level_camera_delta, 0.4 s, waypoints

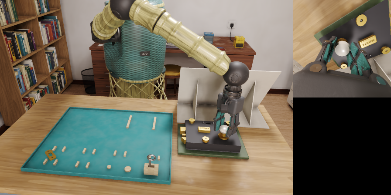R 307 548 759, -1 100 0, -63 0 78, 42. Base. Camera 641, 0 48 88, 100 0 0

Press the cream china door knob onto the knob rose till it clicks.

R500509500500500500487 B500500500
